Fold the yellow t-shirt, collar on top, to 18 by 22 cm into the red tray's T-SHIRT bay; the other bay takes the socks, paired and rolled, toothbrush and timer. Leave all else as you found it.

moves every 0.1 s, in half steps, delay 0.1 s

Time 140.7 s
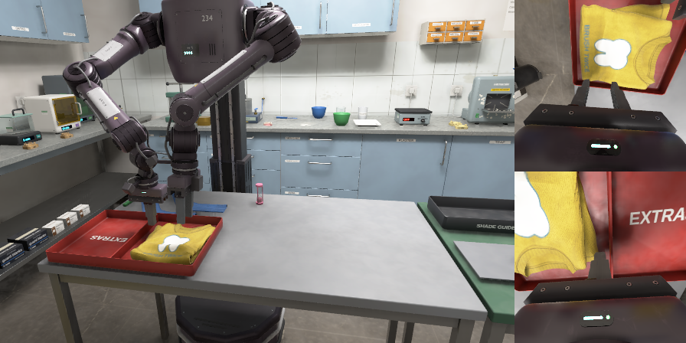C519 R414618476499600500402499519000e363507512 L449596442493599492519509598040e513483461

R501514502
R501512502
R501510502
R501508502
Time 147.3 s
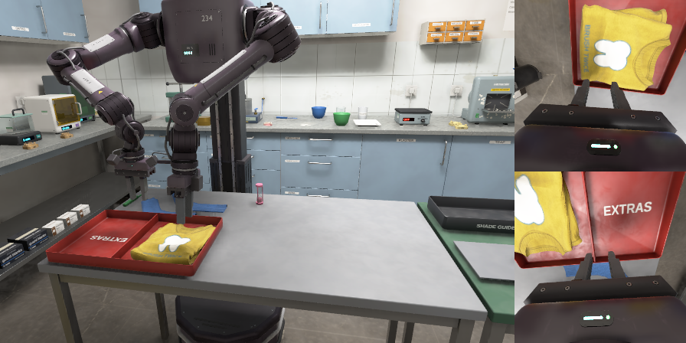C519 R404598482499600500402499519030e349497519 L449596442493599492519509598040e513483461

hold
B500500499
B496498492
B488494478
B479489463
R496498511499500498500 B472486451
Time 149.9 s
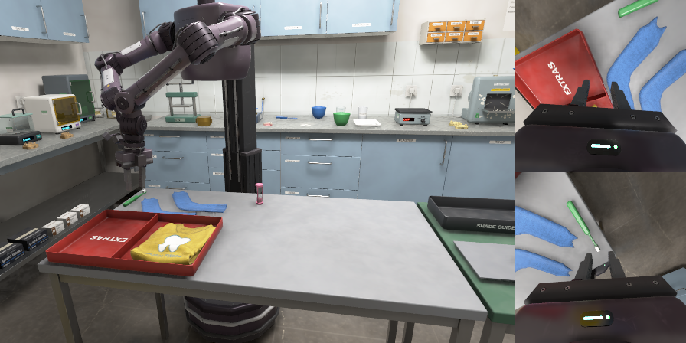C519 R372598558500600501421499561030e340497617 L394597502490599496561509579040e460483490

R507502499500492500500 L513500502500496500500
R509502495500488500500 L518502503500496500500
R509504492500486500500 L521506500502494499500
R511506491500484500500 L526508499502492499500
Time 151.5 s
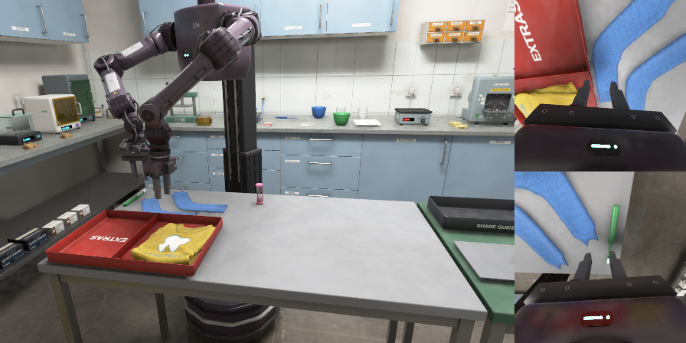C519 R383605548500600501400500501033e347499600 L419605502496600498537503593037e477488485

R517508486499474498500 L537510500500488497500e514504498
R514508485499476498500 L533508501502490499500e516500497
R514508488500476500500 L533508501502490499500e514502498
R512508490498478501500 L531510502502490499500
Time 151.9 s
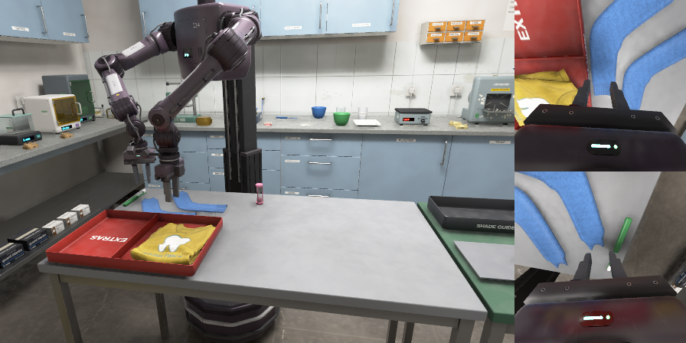C519 R386607544500600500402500482033e349500595 L426607501498600499529502596037e482488484

R512508490498480501500 L528508502502492499497
R512506492500482500500 L525506502500492497500
R510504494500484500500 L523506502500492497497
R508504494500486500500 L517504501
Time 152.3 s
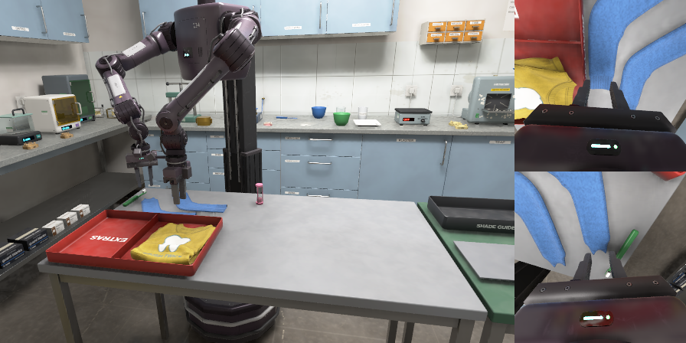C519 R389609541500600500406500467033e352500592 L432609501499600499523501597036e486489484

R506504495500490500500 L514502501500496500500
R504502499500494500500 L510502502
R504500502500494500500 L505502503500498500500
L503500503
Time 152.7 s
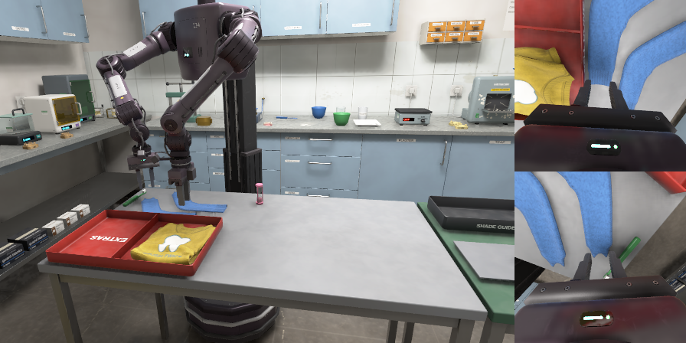C519 R390610540500600500408500460033e353500590 L435610501500600500520500598034e487489484

L501498502
hold
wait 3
R498498504 L498498504
hold
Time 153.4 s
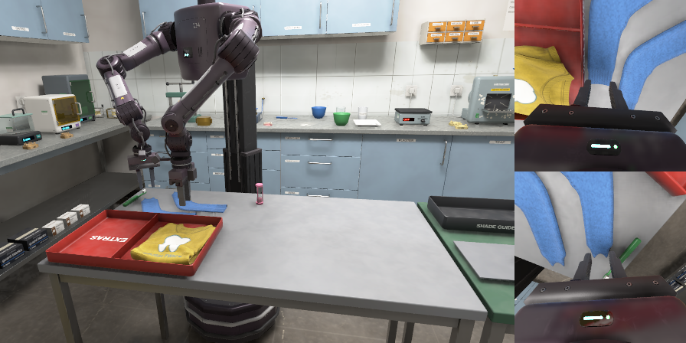C519 R390610540500600500409500460033e353500590 L435610501500600500520500598034e488489484

hold
R500500503
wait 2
R501504504 L501504502
R500510506 L501510502
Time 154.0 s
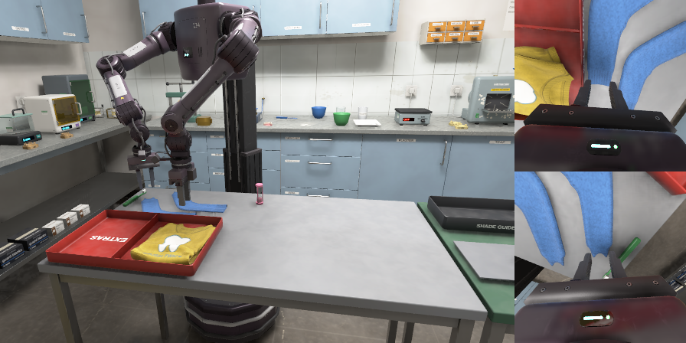C519 R390610540500600500409500460033e353500590 L435610501500600500520500598034e487490484

R500516506 L500516503
R498520504 L500518503
R498522504 L503520503500498500500
R500524506497500500500 L503522503
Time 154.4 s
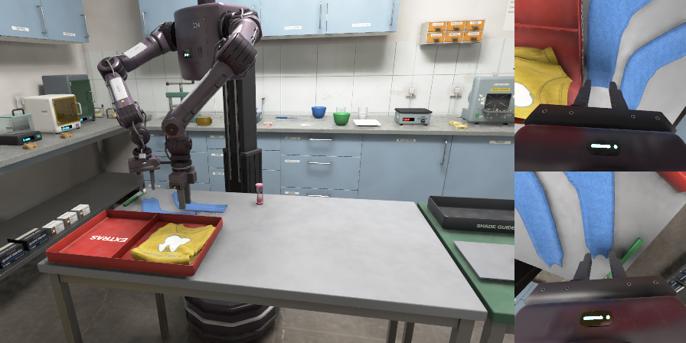C519 R390615541500600500409500459033e354503591 L435614502500600500519500598034e486492485

R502524506 L503524503
R500522506 L501522502499500498500
R498520504 L501520502
R498518504e509504492 L500516503500500500500
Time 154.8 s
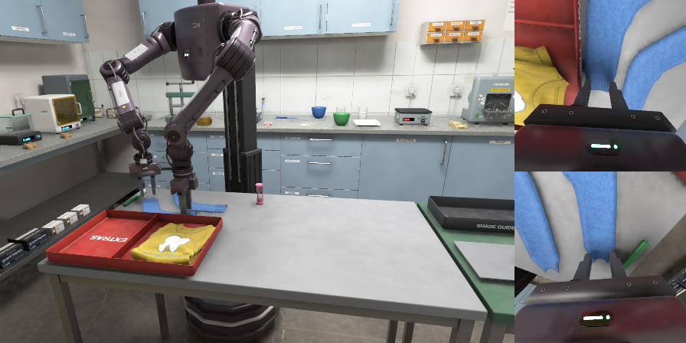C519 R390620541500600499409500459033e356505591 L436620501500600500519500598034e484496487

R500514503 L500514503
R501512502 L501512502
R501512504 L503512503
R501510502 L500510503
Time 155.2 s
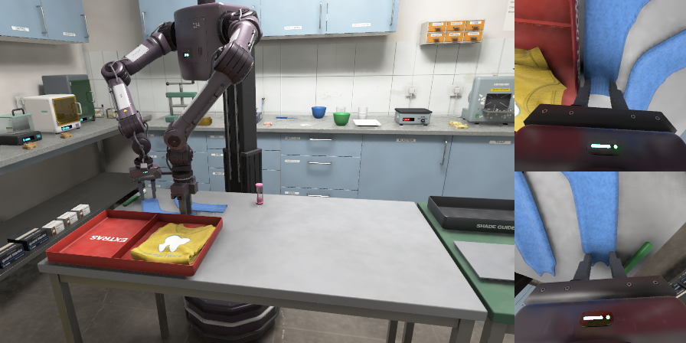C519 R389624542500600499409500459033e357506590 L436623502500600500519500598034e483498488

R500506500500500500497 L500506503500500500497
R500504503500500500496 L500504503
R500504503500500500509
R500502503500500500490
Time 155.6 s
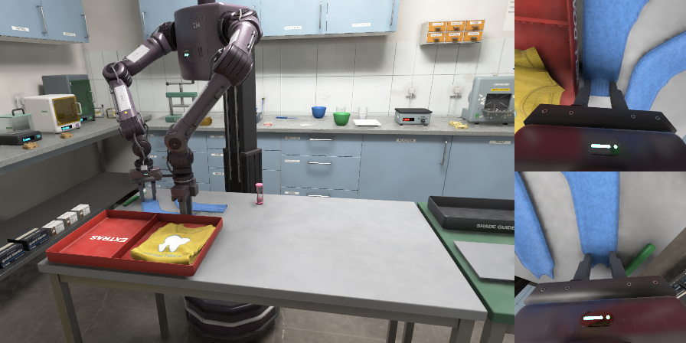C519 R389625541500600499409500459033e358507590 L436625502500600500519500598031e483498488

R500502503500500500509
hold
hold
hold
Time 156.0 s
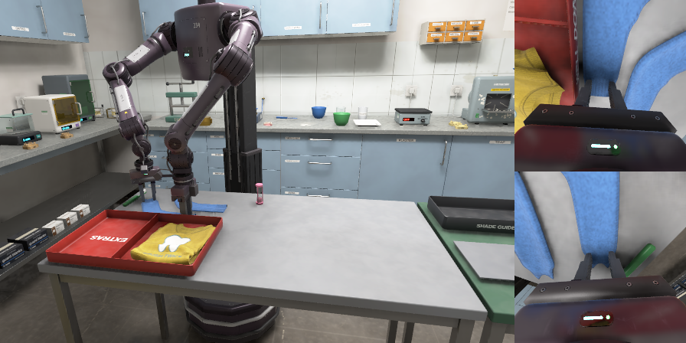C519 R389625541500600499409500459031e358507590 L436625502500600500519500598031e483498488

hold
hold
R501504504500500500493 L500502503500500500494
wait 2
R501504504500500500504
L501502502
hold
R500504503502500499496 L501502502500500500495
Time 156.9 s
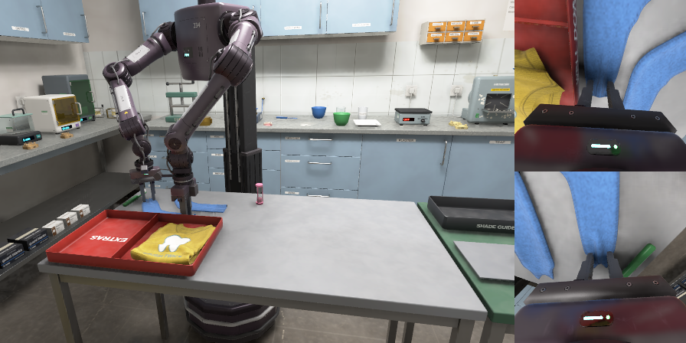C519 R389625541500600499409500459025e358507590 L436625502500600500519500598025e483498488

hold
hold
hold
hold
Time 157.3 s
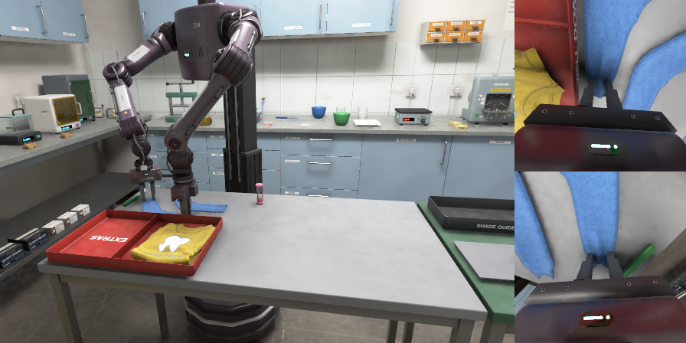C519 R389625541500600500409500459021e358507590 L436625502500600500519500598020e483498488

R501504504
R501504504500500500494 L501502502500500500495
hold
hold
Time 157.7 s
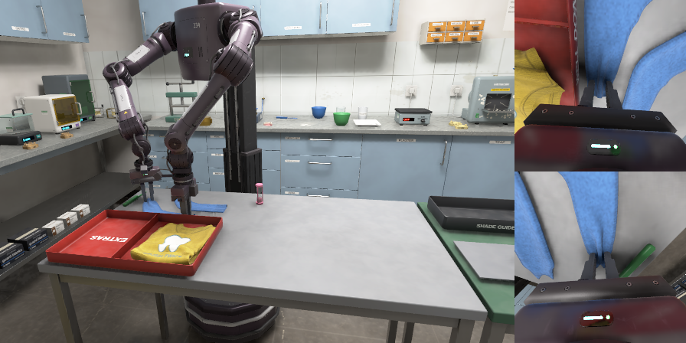C519 R389625541500600500409500459015e358507590 L436625502500600500519500598020e483498488

hold
hold
hold
R501504504500500500495 L501502502500500500495
hold
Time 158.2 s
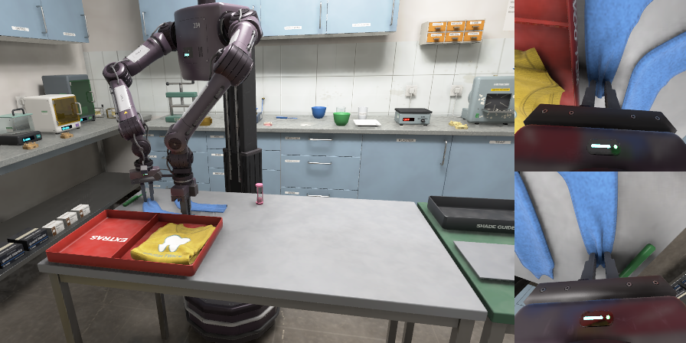C519 R389625541500600499409500459015e358507590 L435625502500600500519500598011e483498488

hold
hold
R501504504500500500494
hold
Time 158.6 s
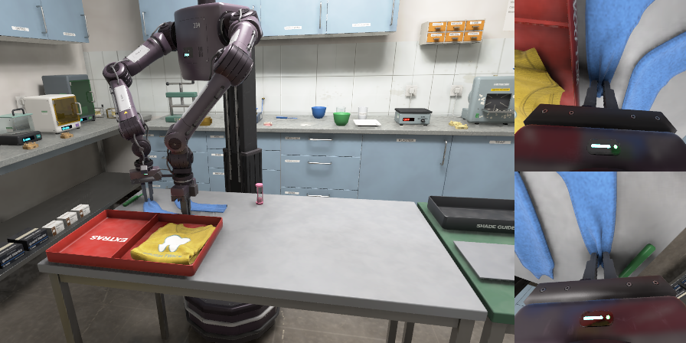C519 R389625541500600499409500459004e358507590 L435625502500600500519500598011e483498488

L503502503499500498495
L503502503499500498495
L501502502500500500495
hold
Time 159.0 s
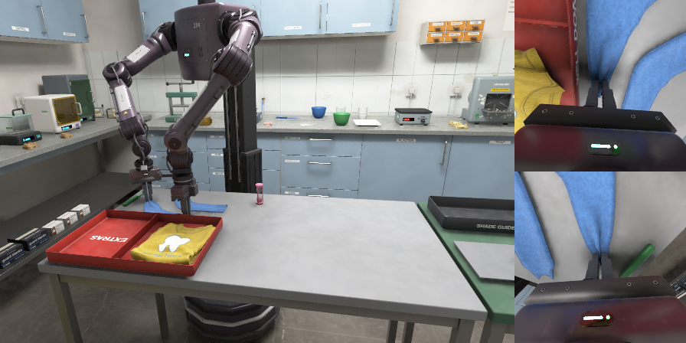C519 R389625541500600499409500459004e358507590 L435625502500600500519500598004e483498488

hold
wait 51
R501496504 L501496502e493494498
R501490504 L503488503
R500482503 L503480503
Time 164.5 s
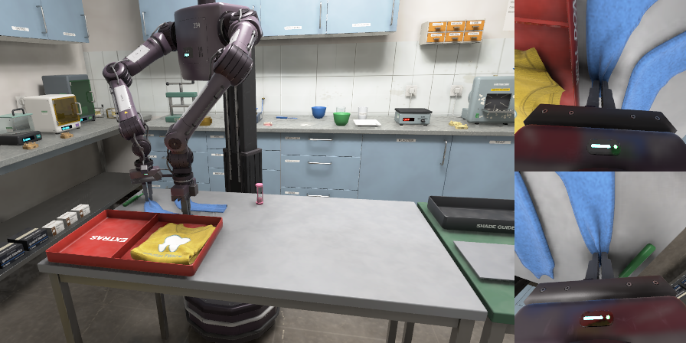C519 R390624541500600499409500459004e357507590 L436624502500600500519500598004e483497487

R501474504 L503474503
R502470506 L503470503
R503468503 L503468503
R503468503 L503468503
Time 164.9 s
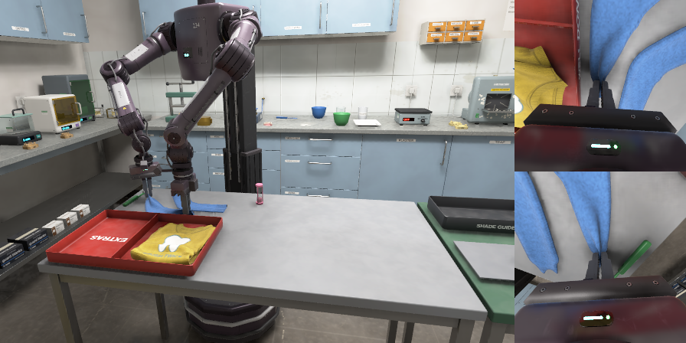C519 R390619542500600499409500459004e355504591 L436618502500600500519500598004e486494486

R501468504 L503468503
R504468505 L501468504
R504470505e492482497 L504470505
R504472505 L504472505
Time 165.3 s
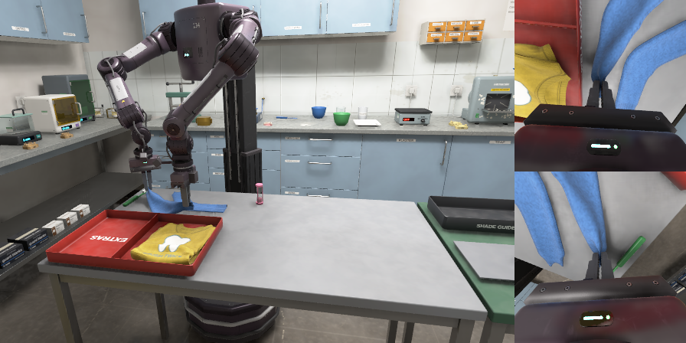C519 R391612542500600499409500459004e352500592 L436611502500600500519500598004e489490484

R505476506 L505476506
R504482505 L507482505
R504486505 L504486505
R506490508 L506490508e497490497
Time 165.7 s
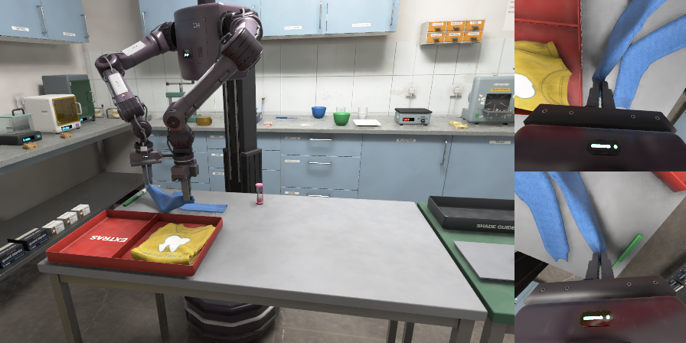C519 R391607543500600499409500459004e351498592 L438607503500600500519500598004e491488484

R512494511 L512492508
R516496513 L518494511
R521496516 L521494516
R527494519 L527496519
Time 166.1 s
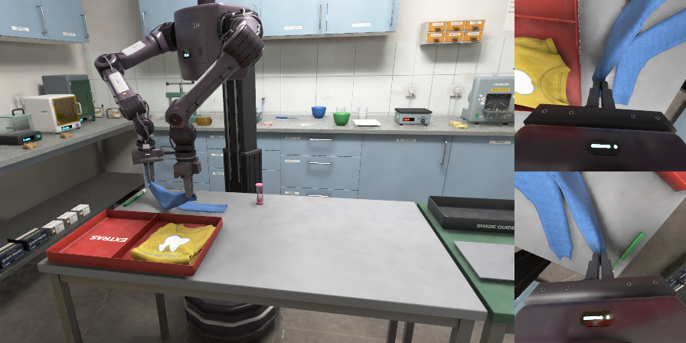C519 R394606544500600499409500459004e351499592 L440605504500600500519500598004e493486483

R530494519 L530496519
R531496521 L531496521
R531498521 L531496521
R532498522 L531496521
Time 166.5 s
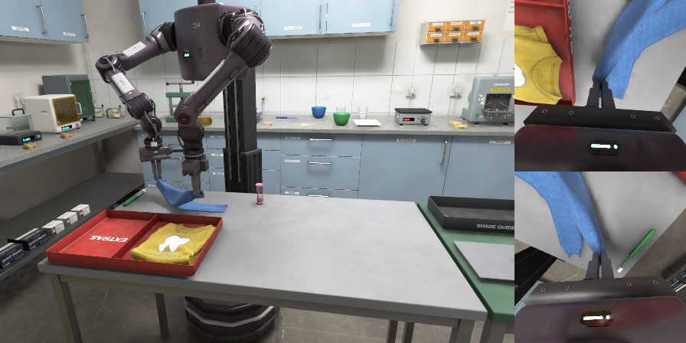C519 R401605548500600499409500459004e352500592 L447605508500600500519500598004e499486483

R532496522e508504494 L532496522
R530496519e508502491 L529496522
R526496518 L528496521
R523498517 L524496516e524506506
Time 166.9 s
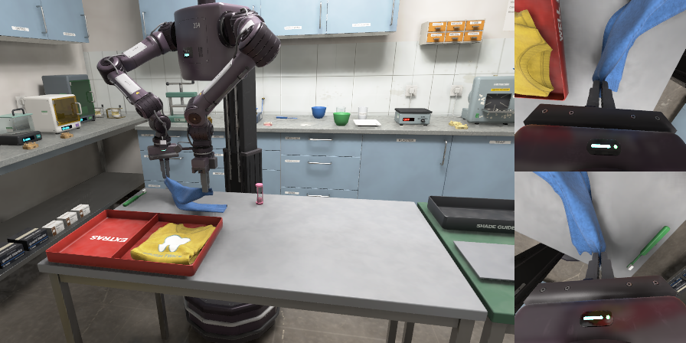C519 R408604553500600499409500459004e353502591 L454604513500600500519500598004e504485484

R520498514 L519498516e524508506
R515498511 L513498510e515506505
R509498508 L506498508
L504498505
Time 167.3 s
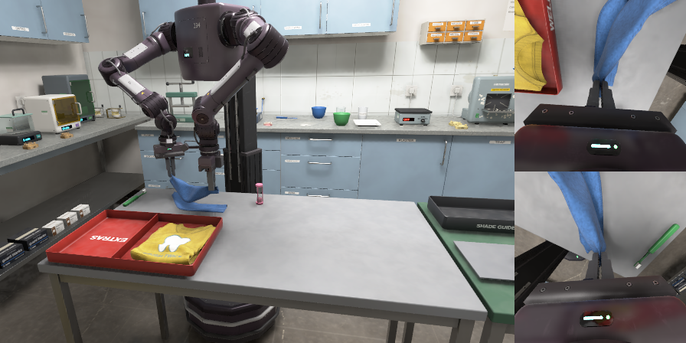C519 R411604555500600499409500459004e354503591 L458604515500600500519500598004e508486485

R501500504
hold
hold
hold
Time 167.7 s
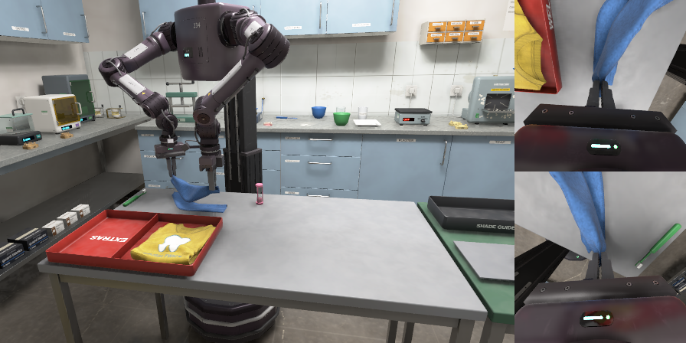C519 R412604555500600499409500459004e354503591 L458604515500600500519500598004e508486485

hold
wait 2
R495500497 L496500498
R492500491 L494500492
R490498488 L491498489
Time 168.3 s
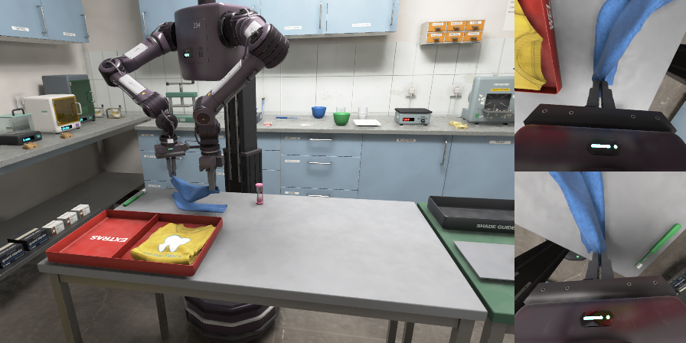C519 R411604554500600500409500459004e354503591 L457604515500600500519500598004e508486485

R490498485 L488498486
R490500485 L489500483
R490500485 L489502483
R488500486 L490500488
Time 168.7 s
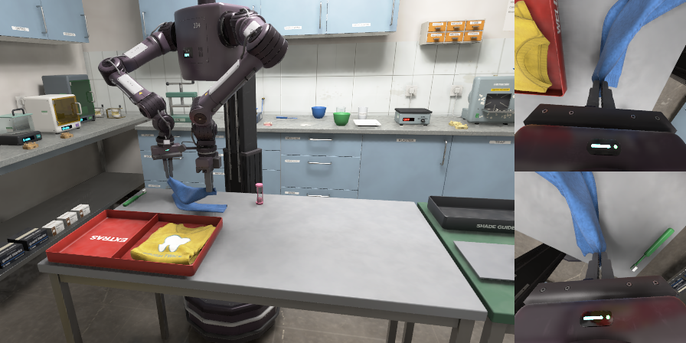C519 R409604551500600500409500459004e355502590 L455604511500600500519500598004e507486485

R490500488 L491500489
R494502492 L494502492
R496502495 L496502495
R500502500 L500504500
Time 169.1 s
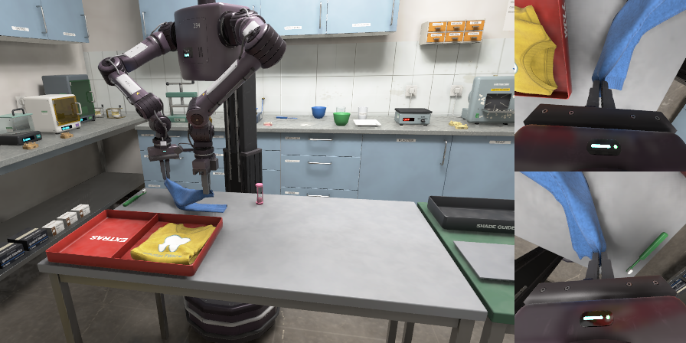C519 R407605548500600500409500459004e355502589 L453605508500600500519500598004e506487485

R503504503 L503506503
R502508506 L502508506
R504510507 L504508507
R505512509 L505510509
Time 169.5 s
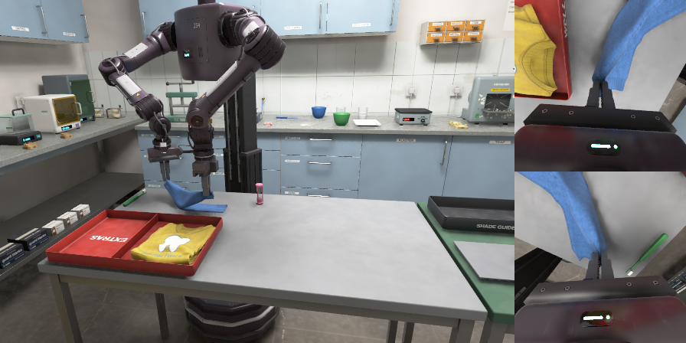C519 R407606548500600499409500459004e355503589 L453606508500600500519500598004e505488485

R505512509 L505512509
R505512509 L506512508
R506512510 L508510509
R509512513 L509510513
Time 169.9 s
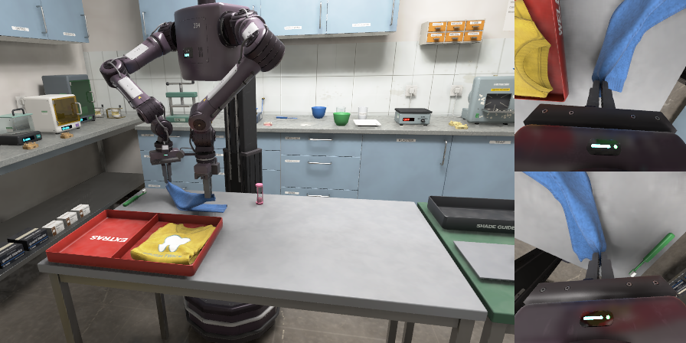C519 R409609549500600500409500459004e356505590 L455609510500600500519500598004e505489485

R510512515 L510512515
R510512515 L510512515
R510512515 L510512515e492502499
R510514515 L510514515e490506501
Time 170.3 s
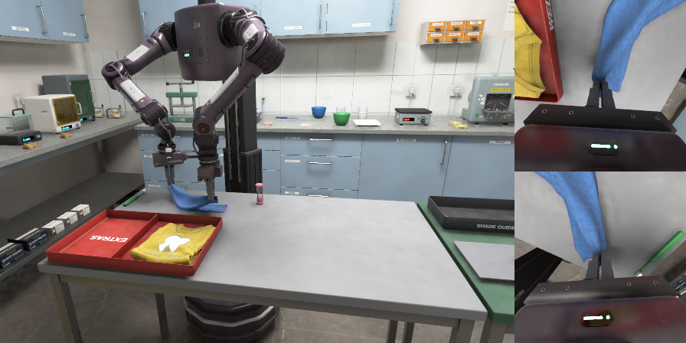C519 R411612552500600500409500459004e357507590 L457612512500600500519500598004e505490486

R509514513 L508514512
R508514512e506504495 L510514512
R508514512 L508514512
R508516512 L508514512
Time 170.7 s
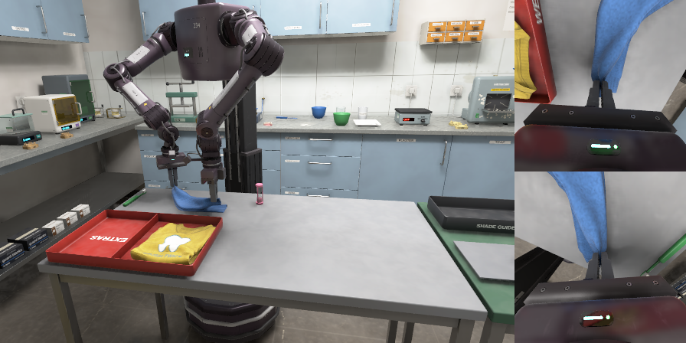C519 R413615554500600500409500459004e358508590 L459615514500600500519500598004e505492486

R508516512 L508516512
R508516509 L508516512
R508516509 L506516510e502514506
R506514510 L505514509e506516508
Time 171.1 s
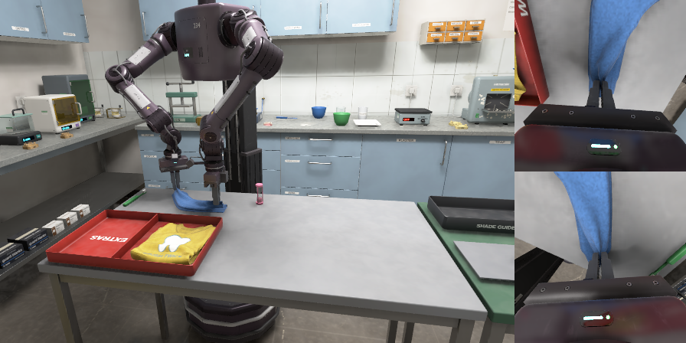C519 R415619556500600500409500459004e360511591 L461619517500600500519500598004e505495487

R505512509 L505510506e506514508
R504508507 L505508506
R502506506
L500502503
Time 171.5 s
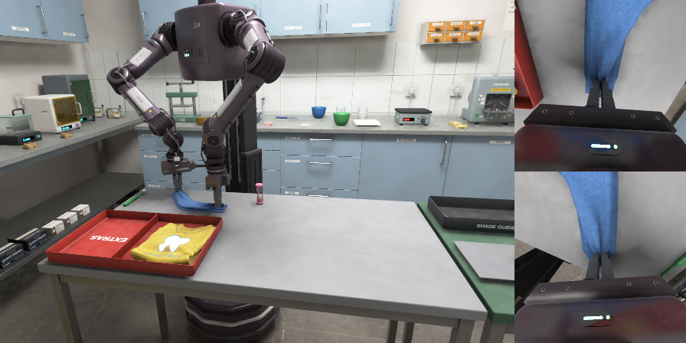C519 R416622557500600500409500459004e361512591 L462622518500600500519500598004e506497489

hold
R498498501 L500498503
hold
R500498503500500500509 L500498503500500500509
hold
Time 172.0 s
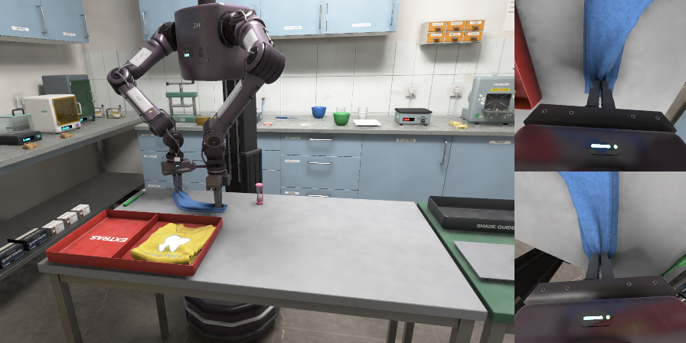C519 R416622558500600500409500459004e361512591 L462622518500600500519500598004e506497489

hold
hold
R500500503500500500509 L501498502500500500509
hold
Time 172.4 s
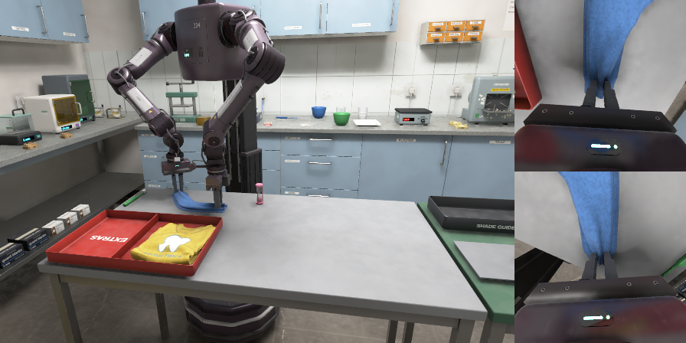C519 R416622558500600500409500459022e361512591 L462622518500600500519500598022e506497489

R500498503500500500509 L500498503500500500509
L500498503
R498498501500500500509 L500498503500500500509
hold
